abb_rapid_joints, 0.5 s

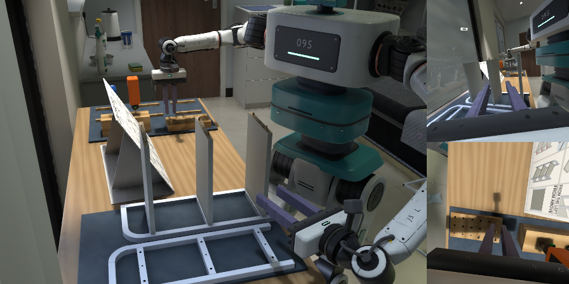R joints 109 131 -111 108 -104 87 -82, 147 -609 96, 0 0 -100, 88 -47 0, 18. L joints 74 49 -113 62 9 87 55, 456 169 198, -17 -99 0, -99 17 1, 45. Torso joints 378. Base. Camera 1042 621 675, -61 -67 -43, -74 68 0
T_ROB_R: MoveAbsJ [108.7,130.8,-111.5,108.0,-103.7,87.3,-82.2], vmax, fine, tool0;
T_ROB_R: g_MoveTo 18.3;
T_ROB_L: MoveAbsJ [73.9,48.6,-113.2,62.4,9.5,86.7,54.6], vmax, fine, tool0;
T_ROB_L: g_MoveTo 44.9;
Set_torso [377.8];
Set_base [0.0,0.0,0.0];

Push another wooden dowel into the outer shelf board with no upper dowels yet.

T_ROB_R: MoveAbsJ [109.3,130.4,-116.6,106.3,-105.3,82.7,-82.2], vmax, fine, tool0;
